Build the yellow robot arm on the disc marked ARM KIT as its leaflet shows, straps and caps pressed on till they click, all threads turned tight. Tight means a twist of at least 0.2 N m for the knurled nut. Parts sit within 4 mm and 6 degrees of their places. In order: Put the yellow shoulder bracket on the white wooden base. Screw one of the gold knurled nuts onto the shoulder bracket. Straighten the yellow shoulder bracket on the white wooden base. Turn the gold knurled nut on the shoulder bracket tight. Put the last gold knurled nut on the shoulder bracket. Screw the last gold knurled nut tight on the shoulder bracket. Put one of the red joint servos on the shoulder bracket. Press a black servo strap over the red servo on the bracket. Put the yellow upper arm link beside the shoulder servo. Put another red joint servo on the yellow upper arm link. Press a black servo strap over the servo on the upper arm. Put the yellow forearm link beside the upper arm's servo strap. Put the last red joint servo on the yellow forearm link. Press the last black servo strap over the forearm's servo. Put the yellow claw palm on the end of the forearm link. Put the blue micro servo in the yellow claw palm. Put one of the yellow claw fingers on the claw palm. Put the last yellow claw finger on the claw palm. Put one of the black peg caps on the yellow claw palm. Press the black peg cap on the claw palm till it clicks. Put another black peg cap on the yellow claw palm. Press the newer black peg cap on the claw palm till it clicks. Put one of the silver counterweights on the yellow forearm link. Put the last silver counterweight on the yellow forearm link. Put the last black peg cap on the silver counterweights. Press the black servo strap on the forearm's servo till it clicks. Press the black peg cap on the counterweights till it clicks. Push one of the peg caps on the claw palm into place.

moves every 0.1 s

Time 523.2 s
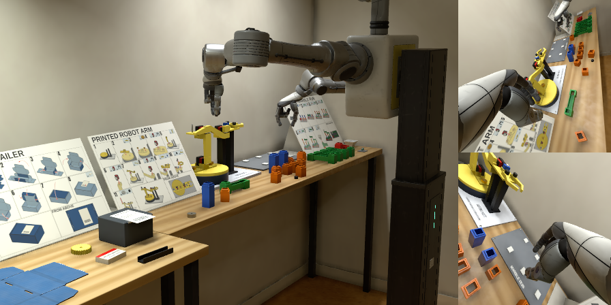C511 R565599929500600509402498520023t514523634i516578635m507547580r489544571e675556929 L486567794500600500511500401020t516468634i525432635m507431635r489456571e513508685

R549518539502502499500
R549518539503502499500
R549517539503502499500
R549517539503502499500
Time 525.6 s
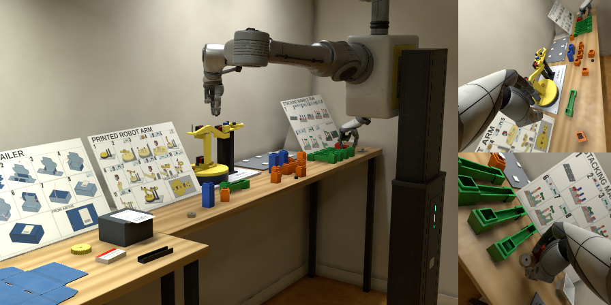C511 R647638997507597523405500531023t514523634i516578635m507547580r489544571e706532924 L486567795500600500511500401020t516468634i525432635m507431635r489456571e513509686

hold
hold
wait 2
R500498498
R499498498
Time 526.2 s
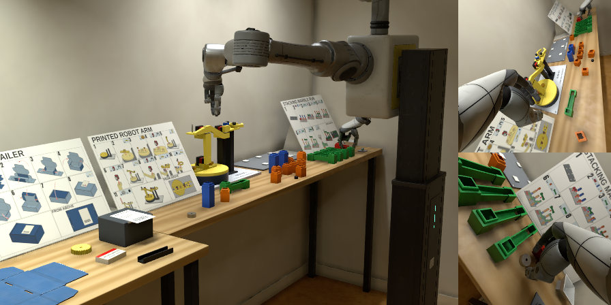C511 R646638996508597523405500531023t514523634i516578635m507547580r489544571e706532924 L486567795500600500511500401020t516468634i525432635m507431635r489456571e513509686

hold
hold
hold
R500504499
R499510499
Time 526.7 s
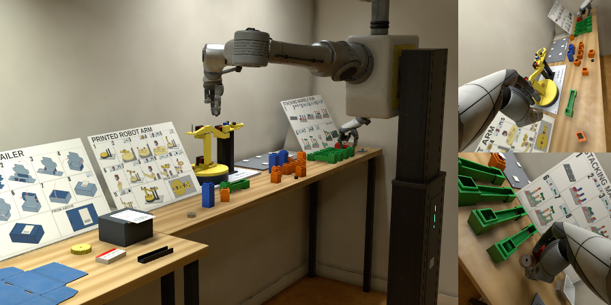C511 R646638996508597523405500531023t514523634i516578635m507547580r489544571e706533924 L486567795500600500511500401020t516468634i525432635m507431635r489456571e513509686

R499511499
R500509499
R500505500
R500503499t500502500i500499500
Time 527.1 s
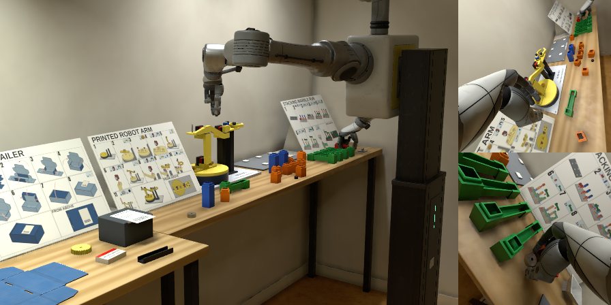C511 R646643997507597523405500531023t514523634i516578635m507547580r489544571e704537924 L486567795500600500511500401020t516468634i525432635m507431635r489456571e513509686

R500501499t501505500i500496500
R501500499t501505500
R501500499500500499500t501505500i500496500
Rt501504500i500496500
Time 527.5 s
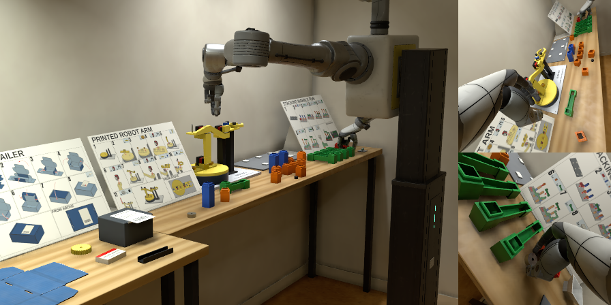C511 R646643997508597523405500531017t515528634i516576635m507547580r489544571e704537924 L486567795500600500511500401020t516468634i525432635m507431635r489456571e513509686

Rt501504500i500496500
Rt501504500i500495500
Rt500504500i500494500
Rt500499500i500497500
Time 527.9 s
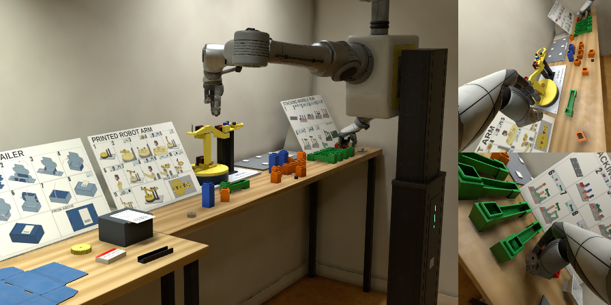C511 R646643997508597523405500531012t515532635i516574636m507547580r489544571e704537924 L486567795500600500511500401020t516468634i525432635m507431635r489456571e513509686

Rt500506498i501493498m500500499
Rt501513496i502487496m500500497r500500497
R501499499t502518495i503483495m500500496
R501491499t501516495r500500497
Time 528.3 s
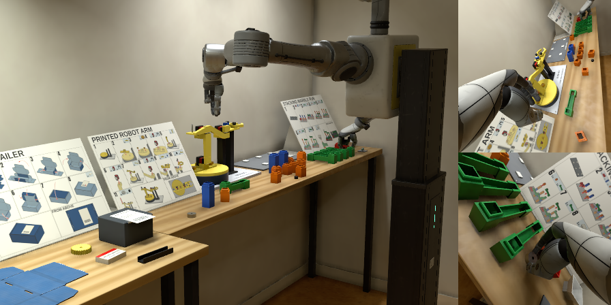C511 R646643997508597523405500531010t516533634i516572635m507547577r489544569e704537924 L486567795500600500511500401020t516468634i525432635m507431635r489456571e513509686

R500481498t501513496i502486496m500500497r500500497
R496469495t500508498i501491498m500500497r500500497
R490462489500498500500t500506499i501493499m500500497r500500497
R476466476500496500500t500507498i501492498m500500497r500501497
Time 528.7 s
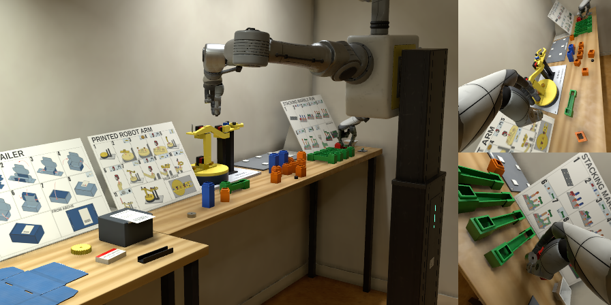C511 R644632995508597523405501530011t516533634i516572635m507547573r489544565e707528923 L486567795500600500511500401020t516468634i525432635m507431635r489456571e513509686

R463473464500494500500t500510497i501490497m500500497r500501497
R456479457500493501500t501512497i502488497m500500497r500501497
R454482456500493501500t501513497i502487497m500501497r500501498
R453483456500493501500t501515496i502485496
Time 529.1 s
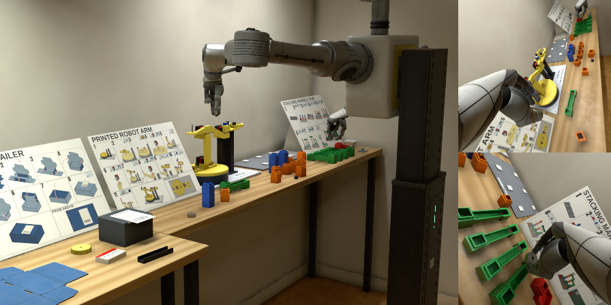C511 R626622979506597524402501521010t516533634i517572635m507547569r489545561e711528921 L486567795500600500511500401020t516468634i525432635m507431635r489456571e513509686

R454483456499492501500t501516495i502483495r500501499
R454483456499492500500t501516495m500501499
R454482457500493500500t501516495
R454482457500493501500t501516495
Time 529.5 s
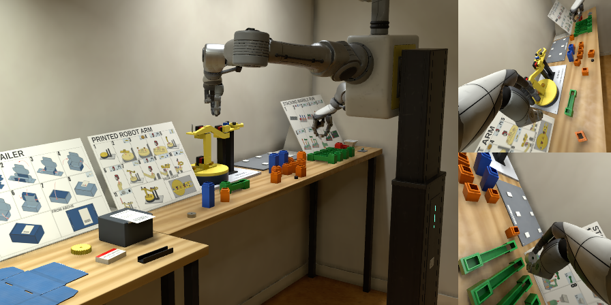C511 R605615960504597525401501510011t516533634i516572635m507549568r489546560e707534923 L486567795500600500511500401020t516468634i525432635m507431635r489456571e513509686

R454482457499492501500t501516495
R454482457499492500500t501516495
R455482457500492500500t501516495
R455482456500493501500t501516495
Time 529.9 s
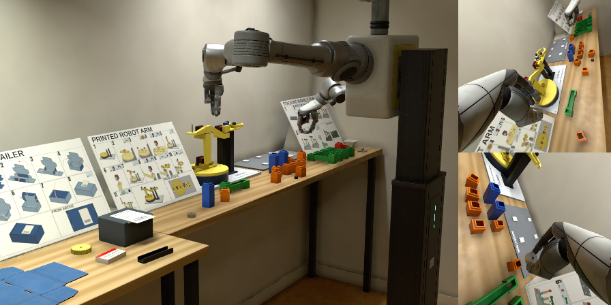C511 R585608942501597525400501499011t516533634i516572635m507549568r489546560e696543926 L486567795500600500511500401020t516468634i525432635m507431635r489456571e513509686

R454482457500493501500t501513496i502486496
R454482457499492500500t500508498i501491498
R455482457499492500500t501510497i502489497
R455482457500493501500t500508498i501491498
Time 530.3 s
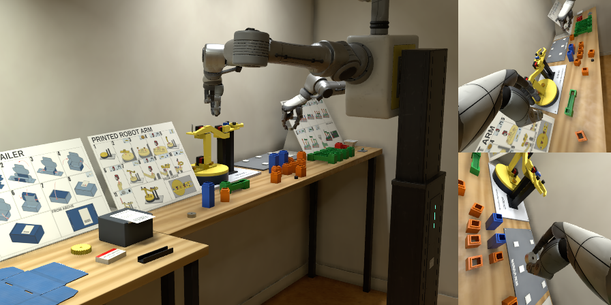C511 R565601924498597525401501488011t516533634i516572635m507549568r489546560e677553930 L485567795500600500511500401020t516468634i525432635m507431635r489456571e513509686

R455482457500493501500t500507498i501493498
R455482457500492500500t500507498
R455482457500492500500t500508498i501492498
R455482458500493501500t501510498i502490498
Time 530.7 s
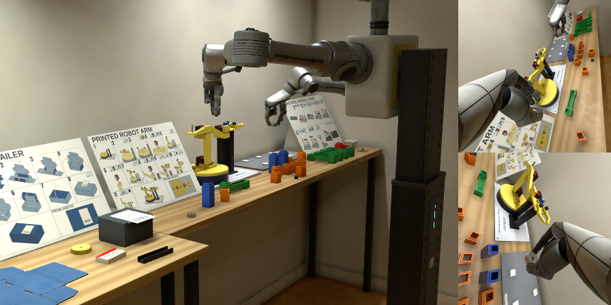C511 R544593905495597525403501477012t516533634i516572635m507549568r489546560e652558930 L485567794500600500511500401020t516468634i525432635m507431635r489456571e513508686

R455482458499493501500t501512497i502489497
R455482457499493501500t501513496i502487497
R456483457500493501500t501515496i502485496
R456484458500492501500t501516495i502483495
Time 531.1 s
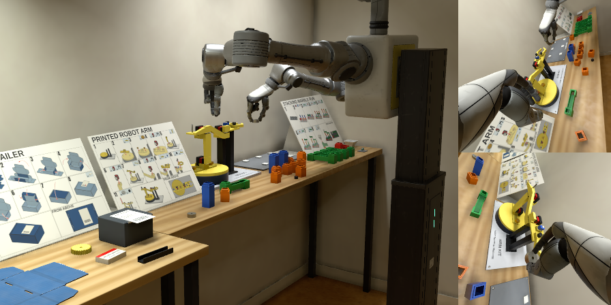C511 R524586887492597524406501467011t516533634i517572635m507549568r489546560e626559925 L485567794500600500511500401020t516468634i525432635m507431635r489456571e513508686

R455486458500492501500t501516495
R455487457500492501500t501516495
R455488457500493501500t501516495
R455489458500493501500t501516495
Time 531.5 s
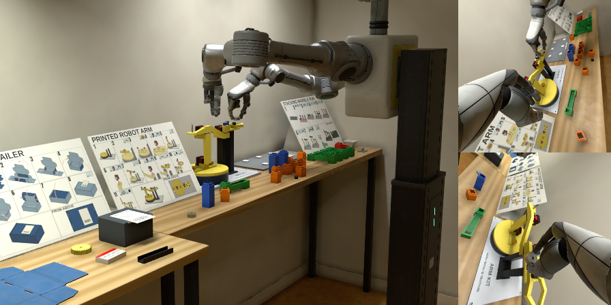C511 R503581868490597523410501456011t516534634i516572635m507549568r489546560e602555914 L485567794500600500511500401020t516468634i525432635m507431635r489456571e513508686

R455490458500492501500t501516495
R455490458499492502500t501516495
R455490458499493502500t501516495
R457490460500493502500t501516495
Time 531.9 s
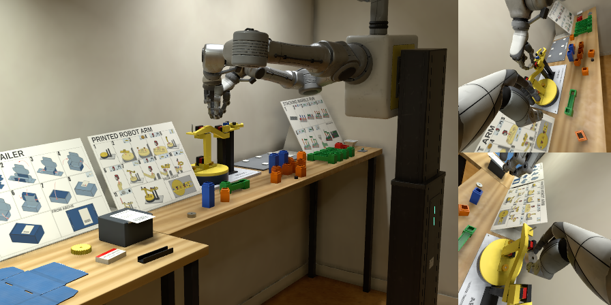C511 R482577850488597522416501446011t516534634i516572635m507549568r489546560e582548897 L485567794500600500511500401020t516468634i525432635m507431635r489456571e513508686

R459491462500493502500t501516495
R465493468500494502500t501516495
R472495474499495502500t501516495
R480500482499497502500t501516495
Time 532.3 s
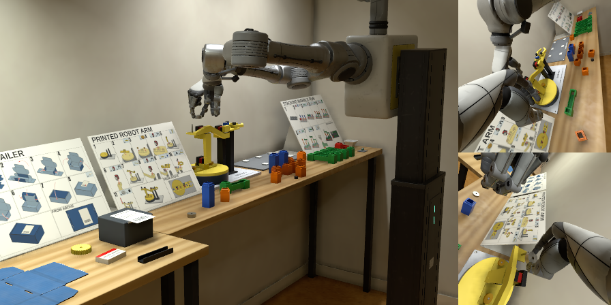C511 R466575835486597521421501439011t516534634i516572635m507549568r489546560e570541880 L485567794500600500511500401020t516468634i525432635m507431635r489456571e513508686

R487504488500498502500t501516495
R494507495t501516495
R499508500t501516495
R502507502t501513496i503486496
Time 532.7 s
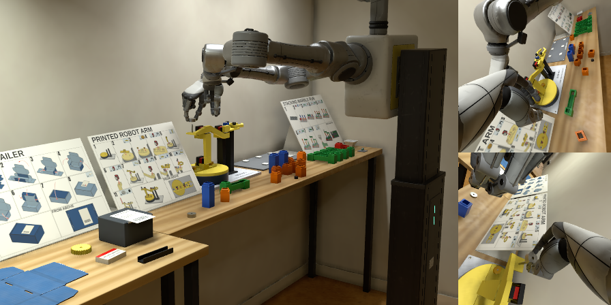C511 R462578831484597520422501437011t516534634i516572635m507549568r489546560e567541875 L485567794500600500511500401020t516468634i525432635m507431635r489456571e513508686

R502505502t500508498i501491498
Rt500506499i501493499
R502501500t500506498m500500501
Rt500508498i501492498
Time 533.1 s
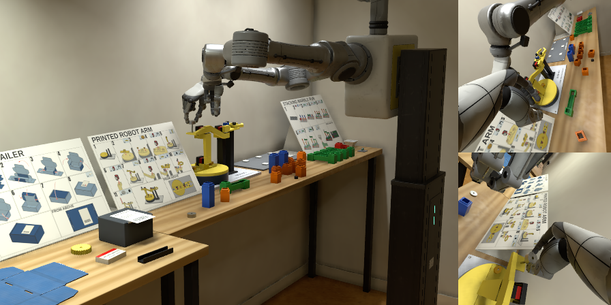C511 R462580832484597520422500437012t516533634i516572636m507549568r489546560e568542875 L485567794500600500511500401020t516468634i525432635m507431635r489456571e513508686

Rt500510497i501490497
Rt501511497i502488497
Rt501513496i502487496m500500499
Rt501515496i502485496
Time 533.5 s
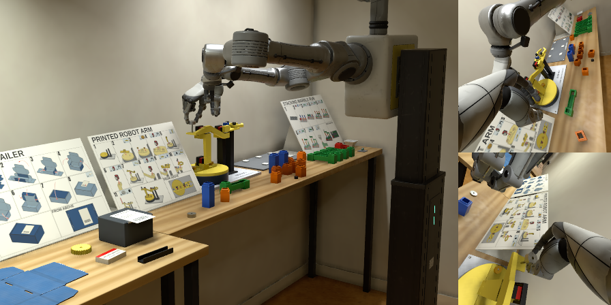C511 R462580832484597520422500437011t516533634i517572635m507549568r489546560e568542875 L485567794500600500511500401020t516468634i525432635m507431635r489456571e513508686

Rt501516495i502484495
Rt501516495
R503499501t501516495
Rt501516495
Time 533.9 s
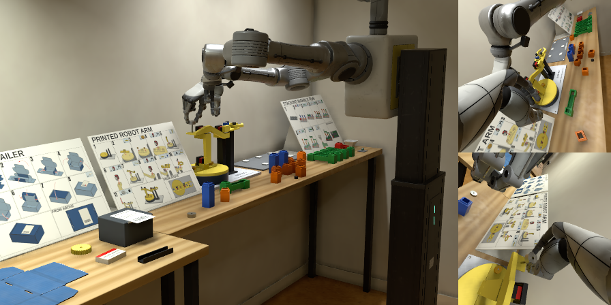C511 R462580832484597520422500437011t516533634i516572635m507549567r489546560e568542875 L485567794500600500511500401020t516468634i525432635m507431635r489456571e513508686

R503499501t501516495
Rt501516495
Rt501516495
R502497501499500500500t501516495
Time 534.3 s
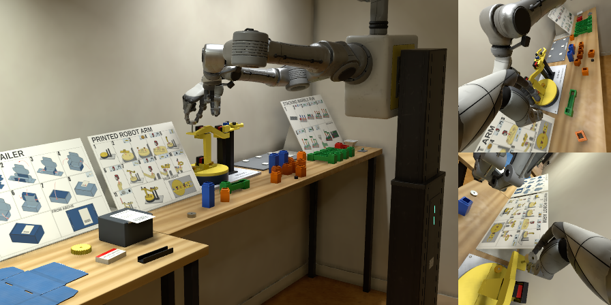C511 R462580832484597520422500437011t516533634i516572635m507549567r489546560e568542875 L485567794500600500511500401020t516468634i525432635m507431635r489456571e513508686

R501496503498500499500t501516495
R501498504t501516495
R502501502t501516495
R502503501t501516495
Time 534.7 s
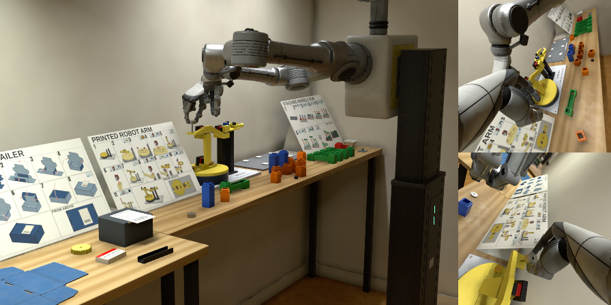C511 R462580833485597519422500437011t516533634i516572635m507549567r489546560e568542876 L485567794500600500511500401020t516468634i525432635m507431635r489456571e513508686

R502504500t501516495
R502504500t501516495
R502504500t501516495
R502503500t501516495
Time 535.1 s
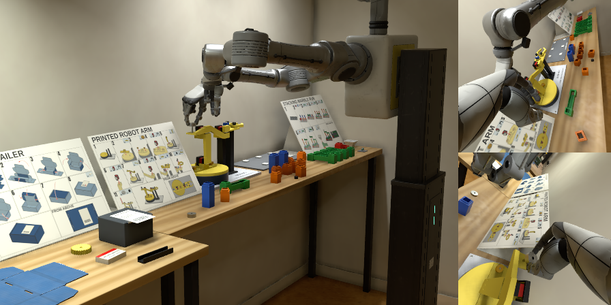C511 R462582833485597519422500437011t516533634i516572635m507549567r489546560e568543875 L485567794500600500511500401020t516468634i525432635m507431635r489456571e513508686

R502503500t501516495
R502504501t501516495
R503504501t501516495
R503504500t501516495
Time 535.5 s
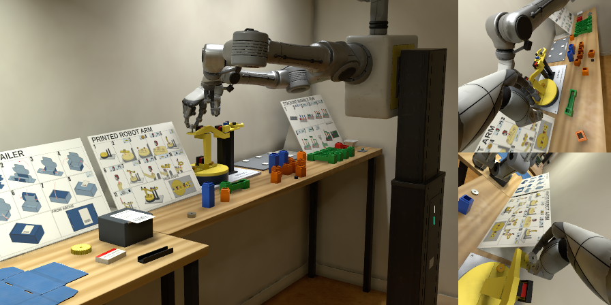C511 R462584833485597519422500437011t516533634i516572635m507549567r489546560e569544875 L485567794500600500511500401020t516468634i525432635m507431635r489456571e513508686

R502504500t501516495
R502504500t501516495
R502503500t501516495
R502503500t501516495
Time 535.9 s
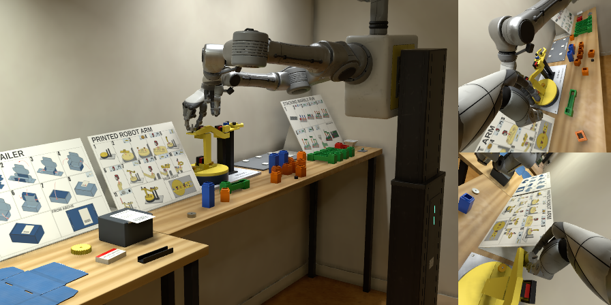C511 R462587833485597519422500437011t516533634i516572635m507549567r489546560e569546875 L485567794500600500511500401020t516468634i525432635m507431635r489456571e513508686

R502503500t501516495
R502503501t501516495
Rt501516495
Rt501516495
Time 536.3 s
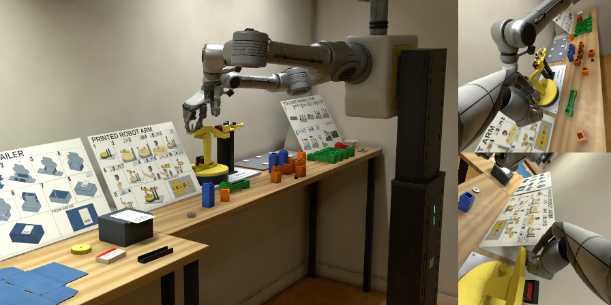C511 R462588833485597519422500437011t516533634i516572635m507549567r489546560e569547874 L485567794500600500511500401020t516468634i525432635m507431635r489456571e513508686

R502498500t501516495
Rt501516495
Rt501516495 Li500498501
Rt501516495 Lt498508502i499488503m499506496
Rt501516495 Lt496523503i497473503m499520476
Rt501516495 Lt495533500i496466499m500522458
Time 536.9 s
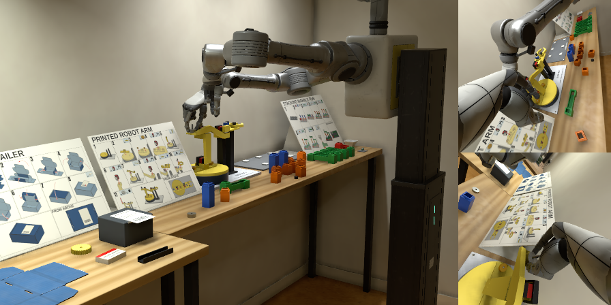C511 R462588833485597519422500437011t516533634i516572635m507549567r489546560e569547874 L485567794500600500511500401032t514478637i524417639m505442626r489456571e513508686

Rt501516495 Lt495532497i493471496m502512457
Rt501516495 Li494484496m501501473
Rt501516495
Rt501516495 Lm500499496
